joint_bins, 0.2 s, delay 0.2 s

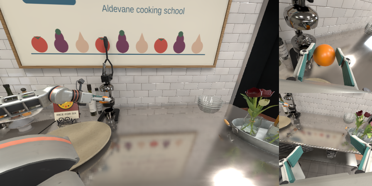R joints 75 57 10 132 -109 122 -32, 364 -277 417, 59 68 -44, 81 -52 28, 144. L joints 87 130 -74 128 -100 32 5, 434 655 237, 92 12 -39, 13 -99 1, 67. Torso joints 243. Camera 138 62 482, 71 63 -32, 66 -75 0

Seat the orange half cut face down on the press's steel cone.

128 128 128 128 128 128 128 255 128 123 126 121 113 128 142 117 128
